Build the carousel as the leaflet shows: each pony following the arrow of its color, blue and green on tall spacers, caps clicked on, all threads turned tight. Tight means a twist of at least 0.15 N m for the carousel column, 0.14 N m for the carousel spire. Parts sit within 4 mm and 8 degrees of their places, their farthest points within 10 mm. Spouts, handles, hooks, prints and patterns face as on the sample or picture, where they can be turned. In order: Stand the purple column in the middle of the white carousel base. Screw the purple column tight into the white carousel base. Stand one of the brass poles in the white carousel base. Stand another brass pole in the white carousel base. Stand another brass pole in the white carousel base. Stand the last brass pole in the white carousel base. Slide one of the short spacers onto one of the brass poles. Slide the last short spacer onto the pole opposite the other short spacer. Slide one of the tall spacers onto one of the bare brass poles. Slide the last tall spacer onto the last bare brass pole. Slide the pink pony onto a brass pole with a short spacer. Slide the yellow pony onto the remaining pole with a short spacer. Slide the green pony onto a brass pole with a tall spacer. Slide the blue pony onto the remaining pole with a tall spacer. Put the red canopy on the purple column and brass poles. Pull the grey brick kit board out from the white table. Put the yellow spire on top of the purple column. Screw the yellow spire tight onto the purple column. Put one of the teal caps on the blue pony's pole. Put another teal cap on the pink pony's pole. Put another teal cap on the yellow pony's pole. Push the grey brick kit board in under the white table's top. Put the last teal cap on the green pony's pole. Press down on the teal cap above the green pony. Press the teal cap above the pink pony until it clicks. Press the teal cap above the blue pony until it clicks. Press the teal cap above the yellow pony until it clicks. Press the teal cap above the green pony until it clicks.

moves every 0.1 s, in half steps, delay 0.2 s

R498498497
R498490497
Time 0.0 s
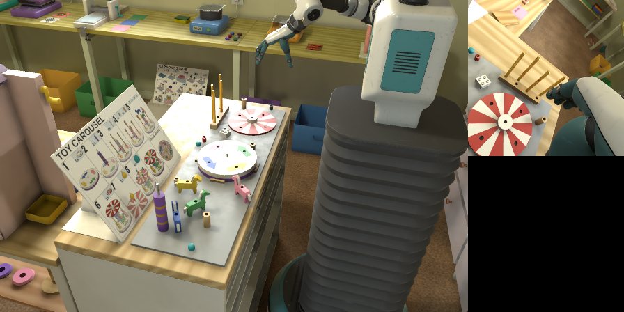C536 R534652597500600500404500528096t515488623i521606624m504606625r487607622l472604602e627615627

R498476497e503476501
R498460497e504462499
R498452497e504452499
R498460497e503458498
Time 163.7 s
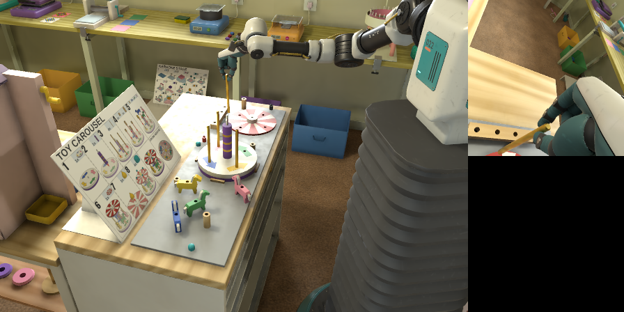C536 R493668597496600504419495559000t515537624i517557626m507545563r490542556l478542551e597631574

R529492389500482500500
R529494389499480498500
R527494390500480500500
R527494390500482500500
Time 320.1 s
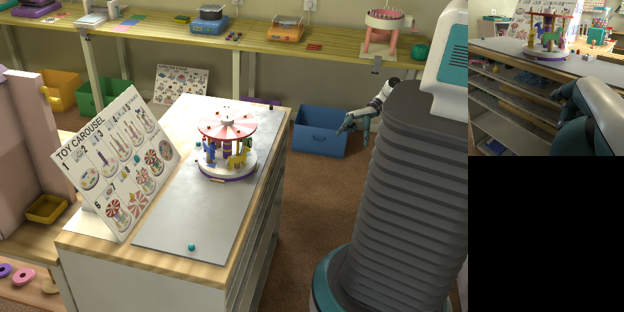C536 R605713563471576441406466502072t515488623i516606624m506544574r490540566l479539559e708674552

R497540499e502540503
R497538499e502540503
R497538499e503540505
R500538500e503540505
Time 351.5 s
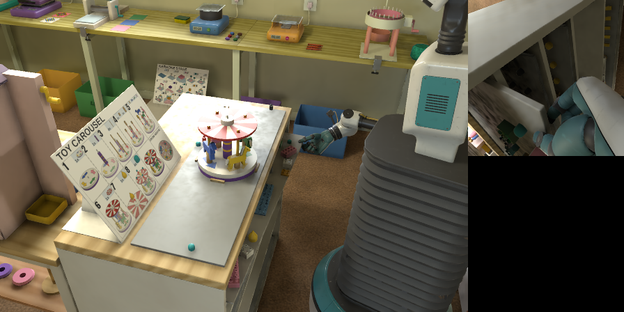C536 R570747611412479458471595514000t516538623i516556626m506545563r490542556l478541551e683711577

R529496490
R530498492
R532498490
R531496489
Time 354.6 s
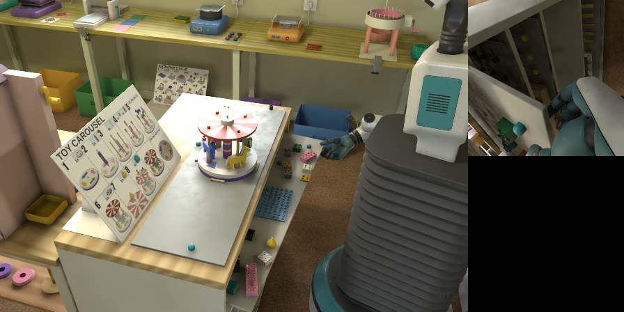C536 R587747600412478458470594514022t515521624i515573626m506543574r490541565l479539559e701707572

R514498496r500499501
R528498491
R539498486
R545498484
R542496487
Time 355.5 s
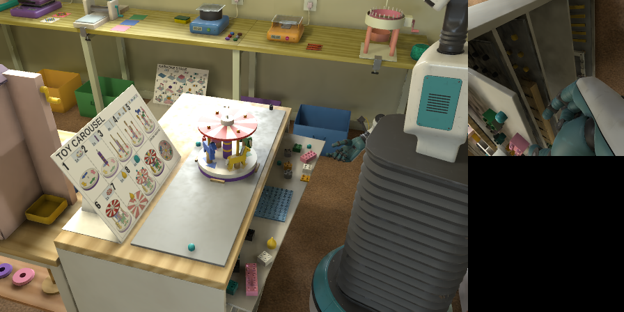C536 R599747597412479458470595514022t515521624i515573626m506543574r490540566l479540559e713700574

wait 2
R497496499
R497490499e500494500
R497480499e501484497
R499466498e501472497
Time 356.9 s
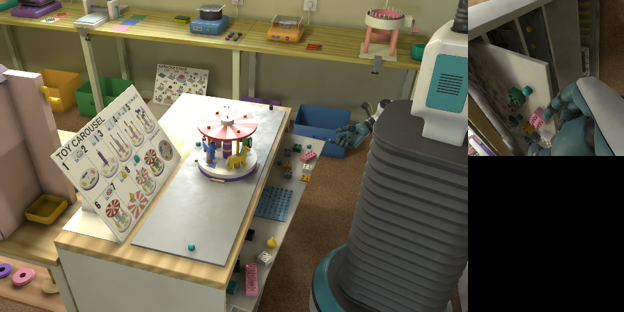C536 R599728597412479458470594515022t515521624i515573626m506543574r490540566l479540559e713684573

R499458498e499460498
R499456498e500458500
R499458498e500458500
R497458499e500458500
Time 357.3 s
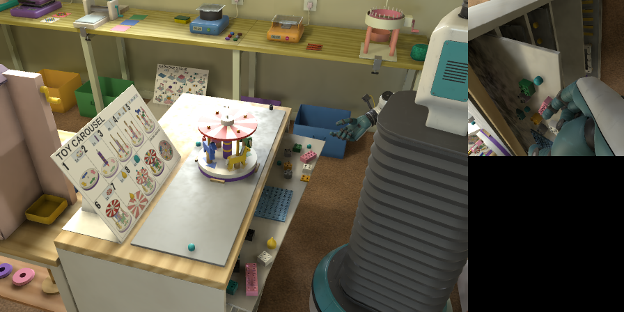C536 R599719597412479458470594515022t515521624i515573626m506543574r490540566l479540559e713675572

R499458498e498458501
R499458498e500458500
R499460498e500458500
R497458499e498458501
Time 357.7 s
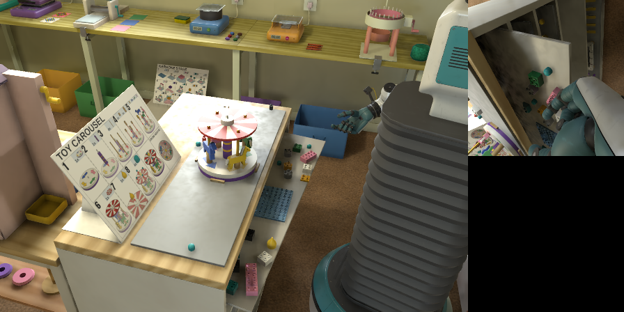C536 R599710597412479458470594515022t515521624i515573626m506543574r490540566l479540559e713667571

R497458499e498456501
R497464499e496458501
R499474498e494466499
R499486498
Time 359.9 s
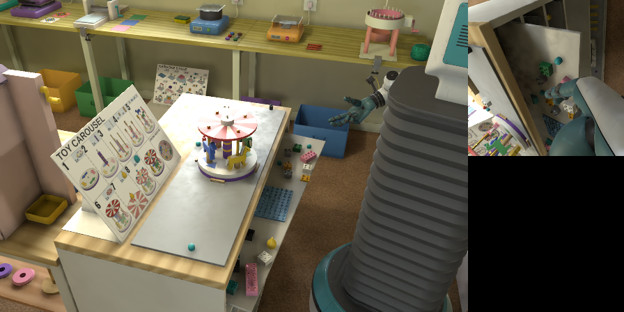C536 R599701597412479458470594515096t515488623i524606624m506606626r490540566l479540559e712656571

B499522511
B499529514
B499535518
B498541522
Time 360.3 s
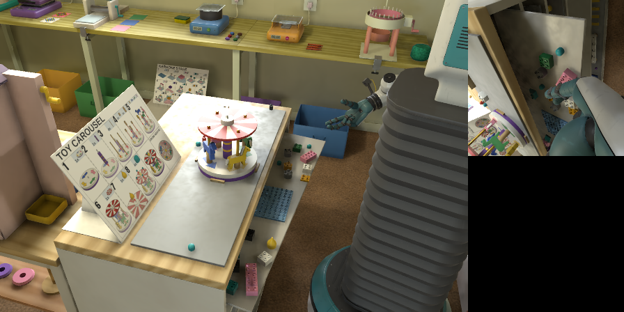C536 R593701588413479455470594514096t515488623i524606624m506606626r490540566l479540559e706656564

B498546524
B497552526
B497556529
B497560531
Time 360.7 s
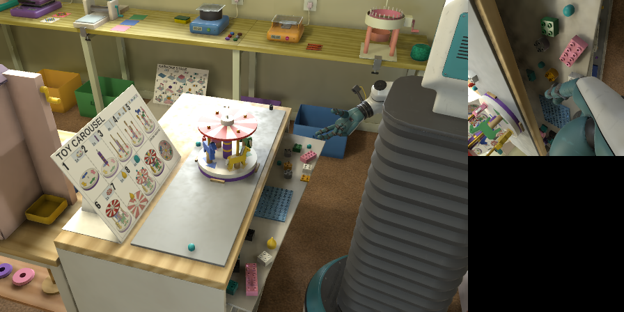C536 R579701567416479450469594511096t515488623i524606624m506606626r490540566l479540559e694656552

B497563533
B496565534
B496566535
B496567535
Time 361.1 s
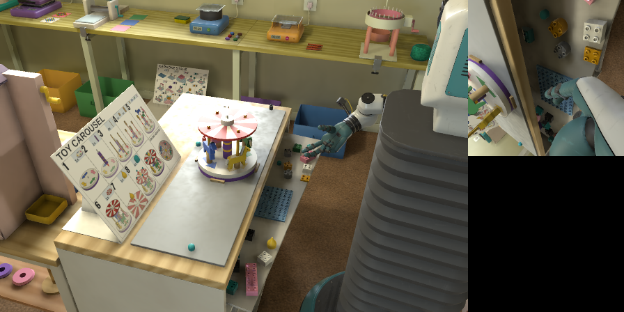C536 R562701537421479442468594509096t515488623i524606624m506606626r490540566l479540559e678656533

B496568535
B496568535
B496566534
B496564534
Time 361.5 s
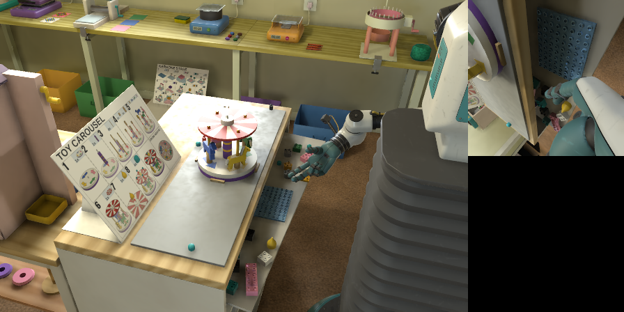C536 R547701502428479434468594505096t515488623i524606624m506606626r490540566l479540559e663656510

B496561532
B497558530
B497554527
B498549526
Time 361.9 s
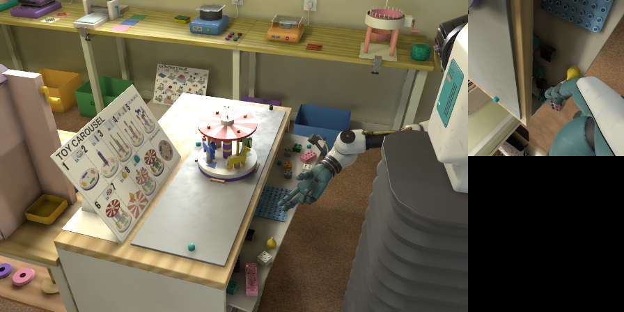C536 R537701469434479428467594502096t515488623i524606624m506606626r490540566l479540559e652656489

B498543523
R498498501 B498538520
B498532516
B499525513
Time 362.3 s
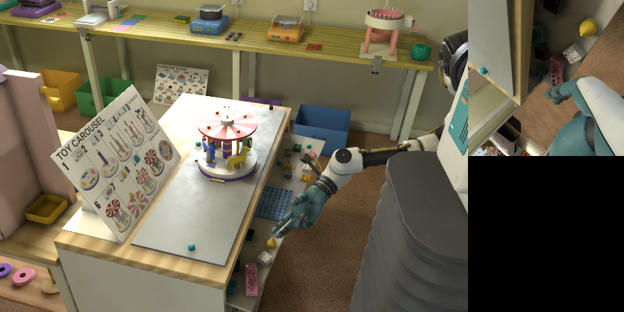C536 R532701445439479423467594500096t515488623i524606624m506606626r490540566l479540559e645656472

B500518509
B500510506
hold
hold
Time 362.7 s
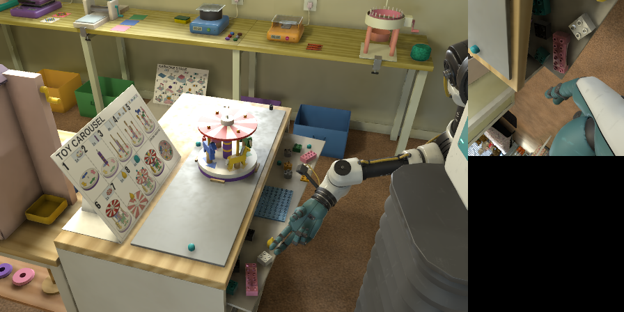C536 R530701434442479421467594499096t515488623i524606624m506606626r490540566l479540559e642656465

hold
hold
hold
hold
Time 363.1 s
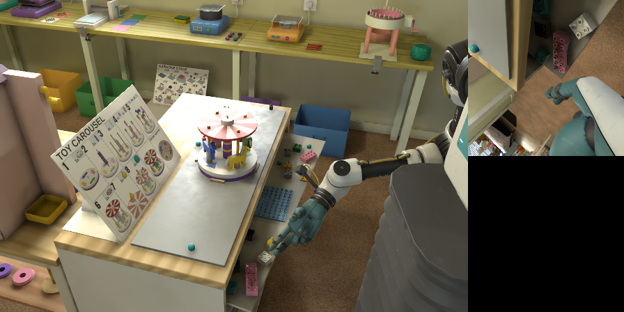C536 R530701435442479421467594499096t515488623i524606624m506606626r490540566l479540559e642656465

hold
hold
hold
R499500503507496503500t500511501i500493501m500493499
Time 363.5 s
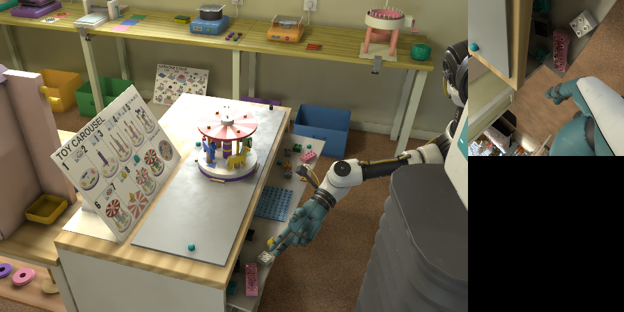C536 R530701434442479421467594499096t515488623i524606624m506606626r490540566l479540559e642656465

R499504506513490506500t500516501i500488501m500488499
R498506511522484507500t500515501i500487501m500489500
R497508514526480509500t500512500i500489500m500488500
R497510517529478512500t500513500i500489500m500488500
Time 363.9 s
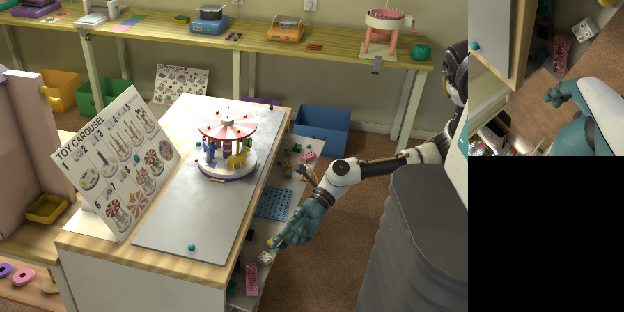C536 R530702436448484416464593505077t515502624i524594626m506595625r490540566l479540559e641656466

R497510517532478512500t500513500i500490500m500488500
R498510516532478512500t500505500i500490500m500488500
R498510516531478510500t500503500i500496500m500495500
R498510516529478512500t500502500i500495500m500495500
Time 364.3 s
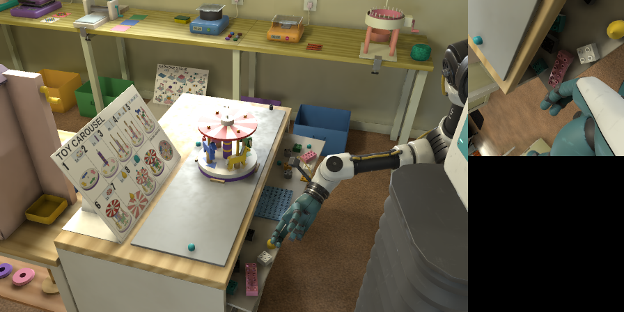C536 R531705439463500407454587518050t515516624i524581626m506581625r490540566l479540559e637655470

R498510516529478512500
R498510516532478512500t501508499i500494499m500495499r500500499
R498508516532478512500t501500500i500498500m500499500r500501500
R499508513531478510500t500499500r500501500
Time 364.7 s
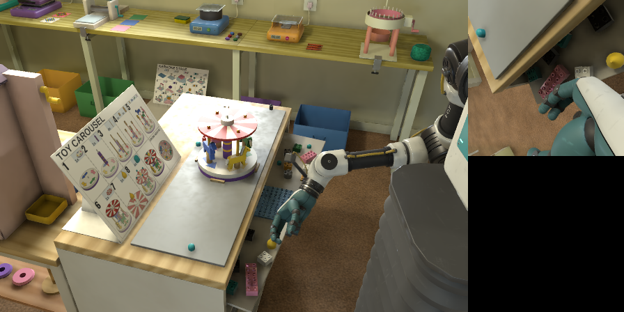C536 R531708443477518404443577528042t515518624i524576626m506576625r490540566l479540559e634656471

R499508513529478512500t500497500r500500501
R499510513531478513500
R499510513532478512500
R501510512531478510500
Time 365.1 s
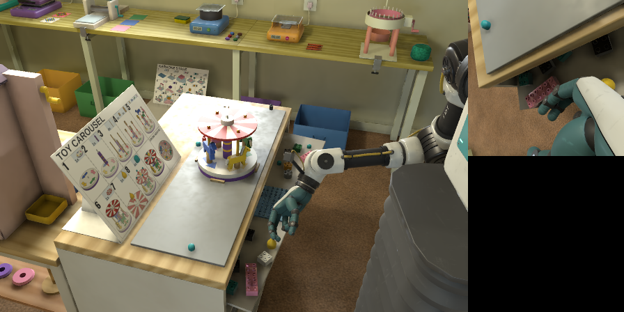C536 R532711447490538408432565534043t515518624i524575626m506576625r490540567l479540559e632656471

R501508512529478512500r500500499
R501510512532478512500
R501510512532478512500
R499510510529478512500
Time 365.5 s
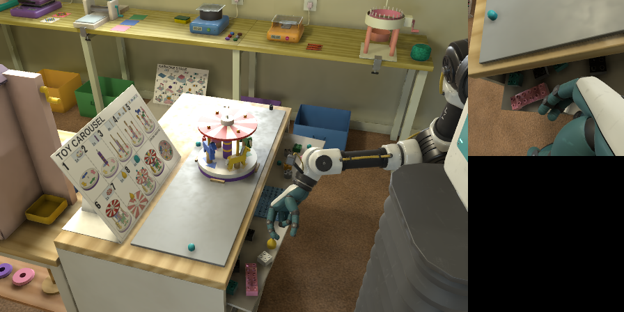C536 R533715450501558418421550535043t515518624i524575626m506576625r490540566l479540559e631658469

R501510512529478512500
R501510512532478512500
R502510511532478512500
R502512511532478512500
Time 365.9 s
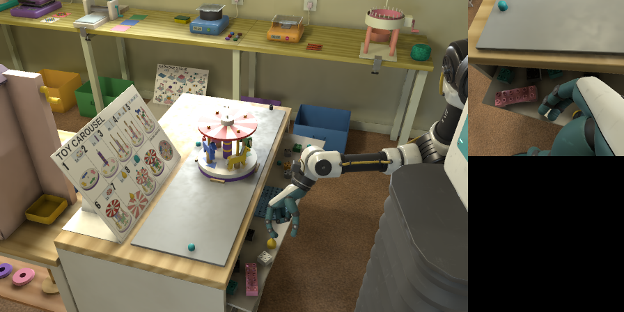C536 R533718453507574434412536531043t515518624i524575626m506576625r490540566l479540559e630659465

R502512511531478510500
R503512508531478510500
R502510511531478513500
R504512509531478513500
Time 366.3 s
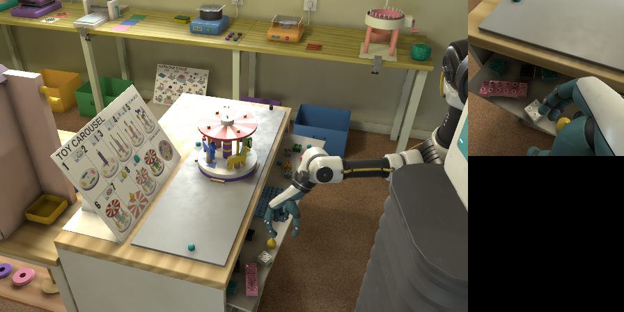C536 R534721457509588453405522523043t515518624i524575626m506576625r490540566l479540559e631661460

R502512511531478510500
R504512509531478510500
R502512511531478513500
R504514509531478513500
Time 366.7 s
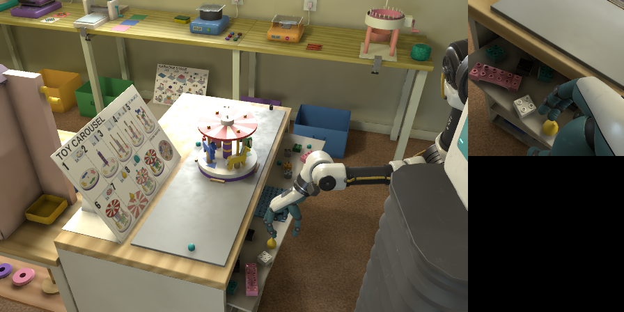C536 R534724460507597476401510510043t515518624i524575626m506576625r490540566l479540559e632662455

R502514511529478512500
R492512510524482508500
R481512511518488505500
R468512510
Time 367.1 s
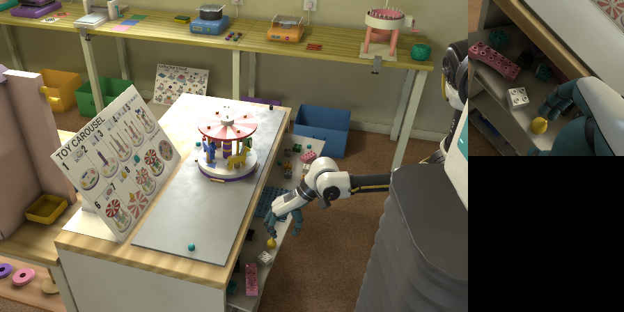C536 R534728463501600496400501496043t515518624i524575626m506576625r490540566l479540559e634663451

R462514508
R470506506501500502500
hold
hold
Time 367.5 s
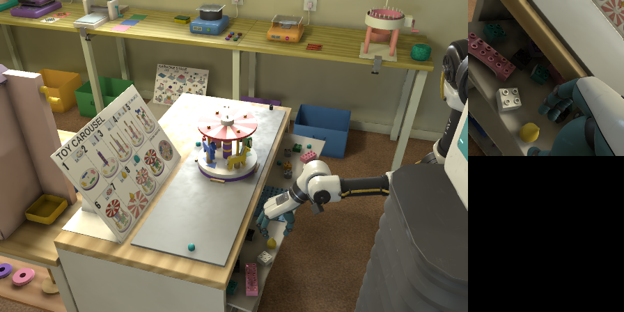C536 R528731466500600500400500494043t515518624i524575626m506576625r490540566l479540559e627664451

hold
R497512499
R493528500
R493536500
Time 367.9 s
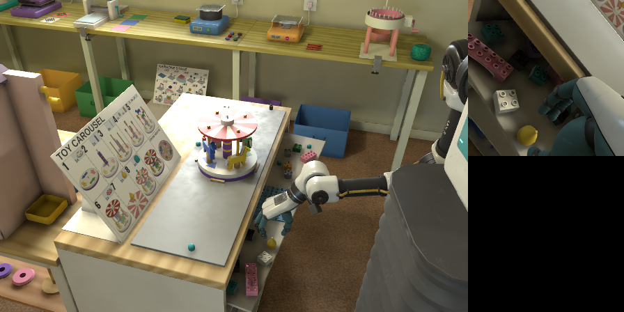C536 R528731466500600500400500494043t515518624i524575626m506576625r490540566l479540559e627664450

R497534499
R501532497
R501528497500498500500
R499516498
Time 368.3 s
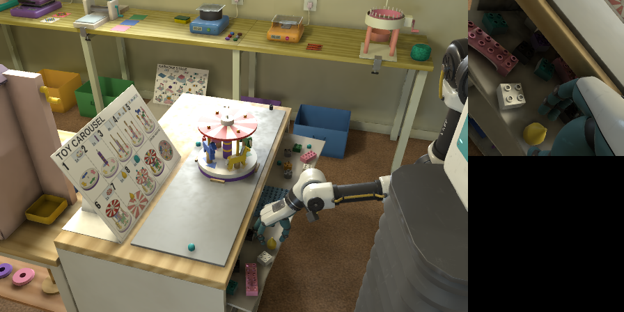C536 R527739466500600500400500494043t515518624i524575626m506576625r490540566l479540559e624665449

R499504498500500500500
hold
hold
Rt500505500i500494499m500495500
hold
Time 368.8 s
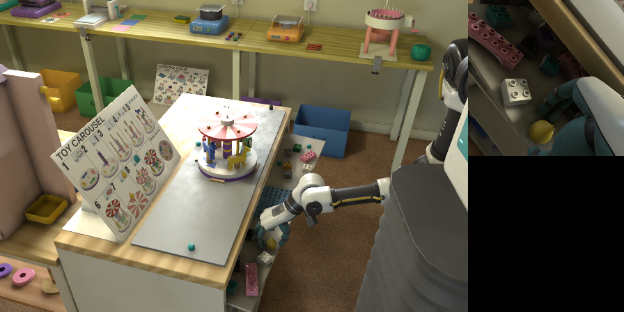C536 R527742466500600500400500493043t515518624i524575626m506576625r490540566l479540559e622665449

Ri500494500m500495500
Rt500503500i500496500m500495500
Rt500503500i500496500m500495500
Rt500503500i500495500m500495500
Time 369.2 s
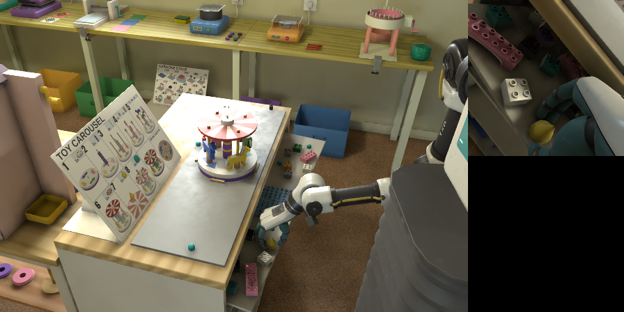C536 R527742466500600500400500493031t515523624i524568625m506570625r490540566l479540559e622665448

Rt500503500i500496500m500495500
Rt499504500i500496500m501495500
Rt499499500i500495500m501495500
Ri500497500m500500499
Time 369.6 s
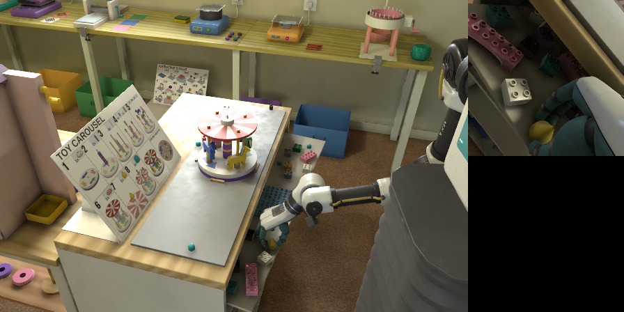C536 R527741466500600500400500493024t515525624i524564625m506564626r490540566l479540559e622665448

Rt501506499i500499500m500498499
Rt502514497i499499499m499496498r500500497l500500498
Rt502517496i499496498m500494498
Ri499494497m499493497r500500497l501500497
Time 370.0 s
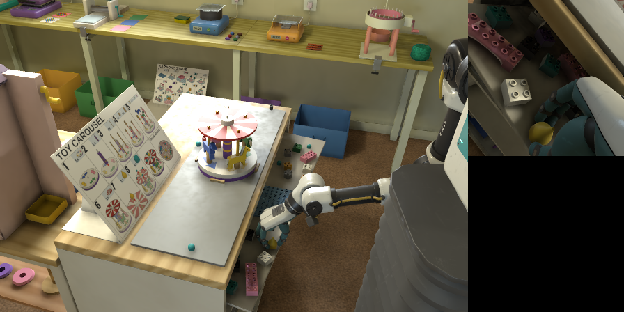C536 R527741466500600500400500493022t515526624i524562626m506564625r490540565l479540559e622665449

Ri499492498m500492497r500500497
Ri499493498l501501498
Rt501509498i499496499m500494498r500500497l500500498
Ri499496499l500500498
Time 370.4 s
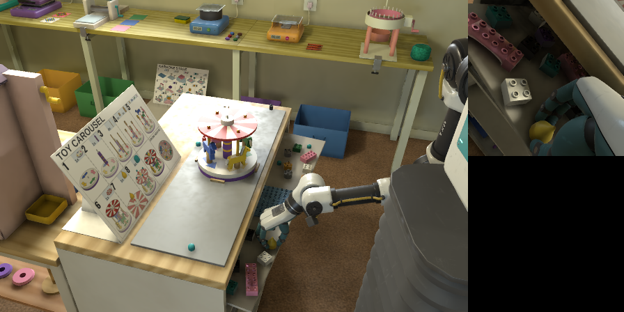C536 R527742466500600500400500493021t516527624i524562625m506563625r490540561l479540556e622665449

Rr500501497l500500498
R500490500l500501498
R502474499
R503458498t500510498r500501498l500501498
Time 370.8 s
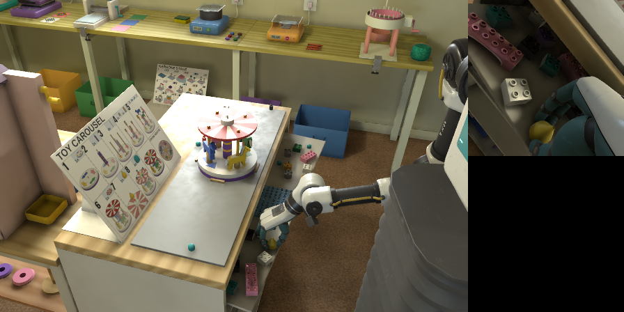C536 R527741466500600500400500493021t516527624i524562625m506563625r490541558l479540553e623665449

R505450497
R511448495
R526454492r499501499
R534462489
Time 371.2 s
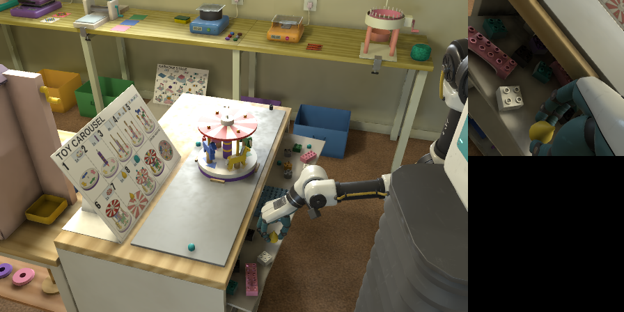C536 R528732466500600500400500493021t515526624i524562625m506563625r490542557l478541551e627664450

R534476489
R523488492
hold
R501498497
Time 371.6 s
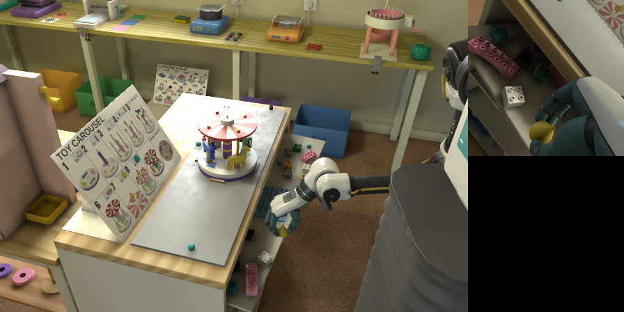C536 R535727464500600500400500493021t515526624i524562625m506563625r490542556l478541551e635662451

hold
hold
hold
R499482498
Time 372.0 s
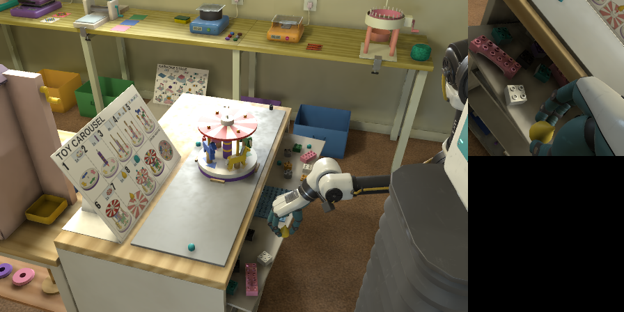C536 R535727464500600500400500493021t515526624i524562625m506563625r490542556l478541551e635662451

R499466498
R499460498
R499466498
R499478498
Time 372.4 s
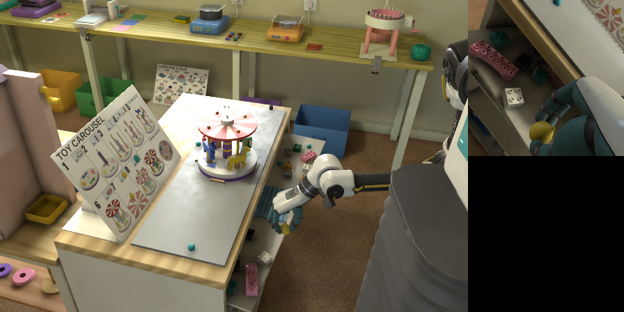C536 R535722464500600500400500493021t515526624i524562625m506563625r490542556l478541551e637662452

hold
hold
hold
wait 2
R496498498
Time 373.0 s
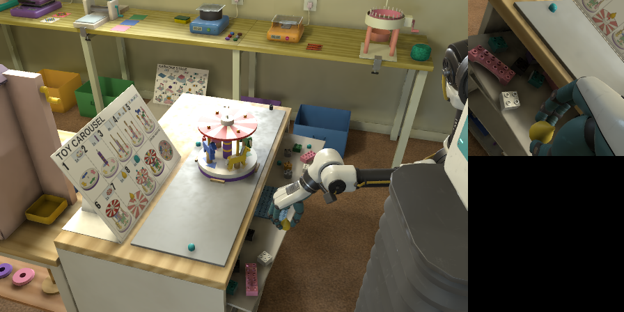C536 R535719464500600500400500493021t515526624i524562625m506563625r490542556l478541551e637661453

hold
R497498499
hold
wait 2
B499496503
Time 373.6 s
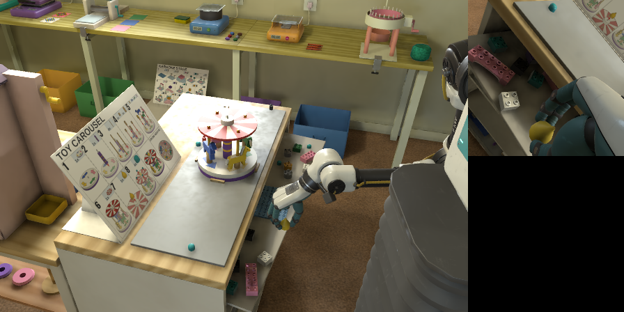C536 R535719464500600500400500493021t515526624i524562625m506563625r490542556l478541551e637662453

B497489507
B494481513
B492473518
B491467522
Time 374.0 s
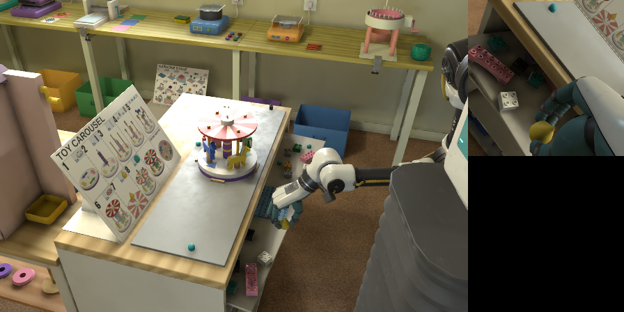C536 R535719465500600500400500491021t515526624i524562625m506563625r490542556l478541551e637661458

B490463525
B489460527
B489459528
B489459528
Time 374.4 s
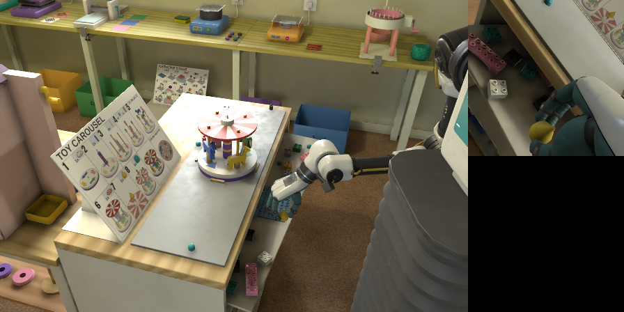C536 R535719476500600500401500484021t515526624i524562625m506563625r490542556l478541551e637661474

B490461526
B490465523
B492471520
B494477516
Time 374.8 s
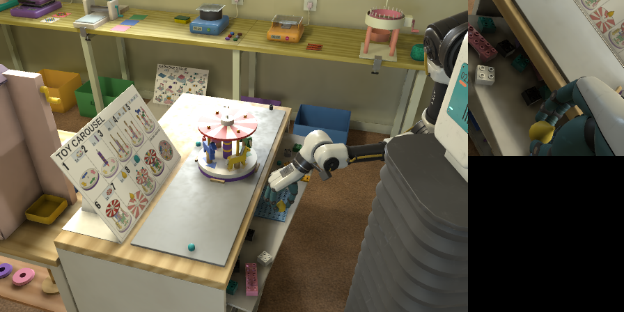C536 R534719485500600500403500477021t515526624i524562625m506563625r490542556l478541551e636662491

B496485511
B498493505
hold
hold
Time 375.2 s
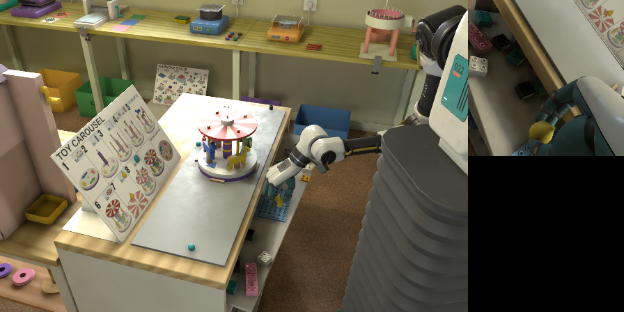C536 R533719489500600500404500473021t515526624i524562625m506563625r490542556l478541551e634662498

hold
hold
hold
hold
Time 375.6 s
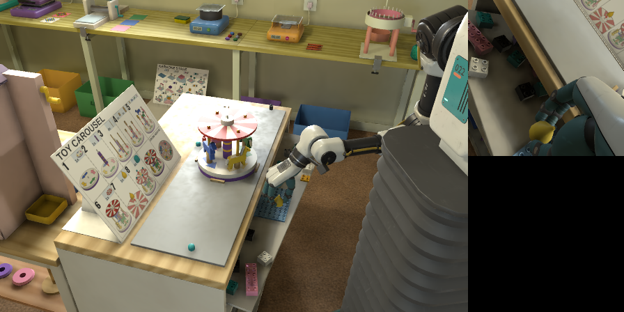C536 R533719489500600500404500473021t515526624i524562625m506563625r490542556l478541551e634662499

hold
hold
R489478505502494499500
R477454516504488495500
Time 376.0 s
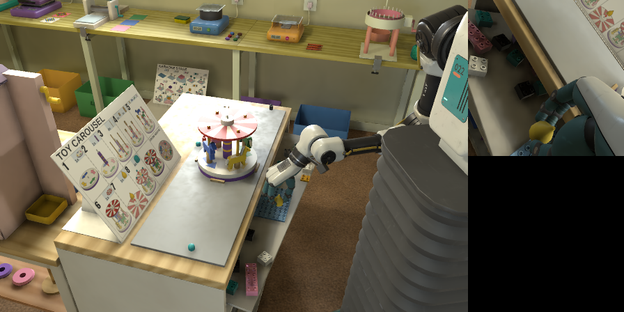C536 R533719489500600500404500473021t515526624i524562625m506563625r490542556l478541551e634662499

R465428526506480491500
R457414533507476488500
R452402537507472488500t501512497i500495498r500501499
R452400537507472488500
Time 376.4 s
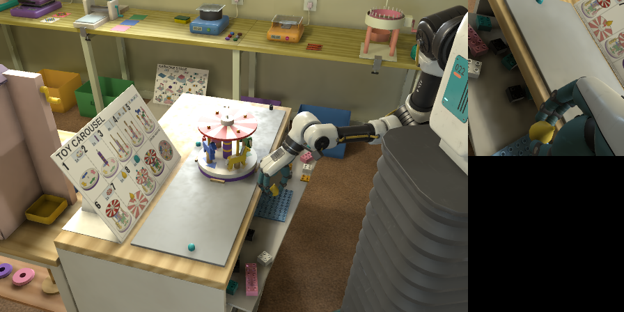C536 R526706495505600504408506461021t515526624i524562625m506563625r490542556l478541551e625658511

R452398537507472488500t501513497i499494498
R452398537507472488500t501510498i499496499m500495499
R452400537507472488500
R451402538505470489500
